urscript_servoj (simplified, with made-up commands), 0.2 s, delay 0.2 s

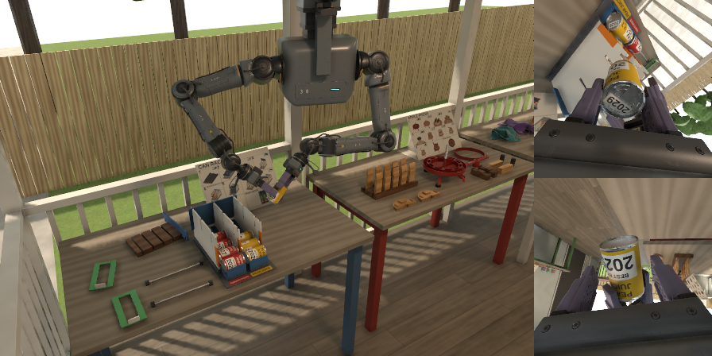R joints 27 81 -70 115 -31 20 5, 305 -253 1092, 6 75 -66, -94 -18 -29, 74. L joints 16 10 -74 106 -9 -56 -30, 294 -209 1101, 34 -64 -69, 74 -27 61, 53. Torso joints 690. Base. Camera 1746 -396 1872, -89 8 -44, 11 99 -4
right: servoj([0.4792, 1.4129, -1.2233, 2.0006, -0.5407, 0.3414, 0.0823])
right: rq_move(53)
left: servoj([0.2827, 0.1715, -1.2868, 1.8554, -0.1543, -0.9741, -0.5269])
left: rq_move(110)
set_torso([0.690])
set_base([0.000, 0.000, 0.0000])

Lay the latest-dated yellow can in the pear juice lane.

right: servoj([0.4661, 1.3396, -1.2339, 1.9741, -0.5328, 0.2885, 0.0739])
right: rq_move(140)
left: servoj([0.2829, 0.1721, -1.2875, 1.8562, -0.1523, -0.9719, -0.5276])
left: rq_move(142)
